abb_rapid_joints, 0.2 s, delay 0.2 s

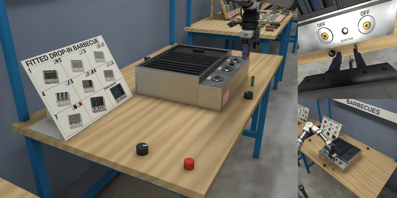R joints -26 106 101 126 83 72 -96, 563 -225 156, 1 0 -100, -2 -100 0, 37. Torso joints 670. Base. Camera 311 1115 543, 45 -79 -42, -87 -49 -2
MoveAbsJ [-25.9,106.1,100.6,125.6,83.1,72.3,-96.0], vmax, fine, tool0;
g_MoveTo 37.2;
Set_torso [670.2];
Set_base [0.0,0.0,0.0];

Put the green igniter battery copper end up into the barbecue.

MoveAbsJ [-17.1,102.6,106.3,125.9,89.5,69.5,-105.9], vmax, fine, tool0;
g_MoveTo 34.2;
Set_base [0.1,0.0,0.0];
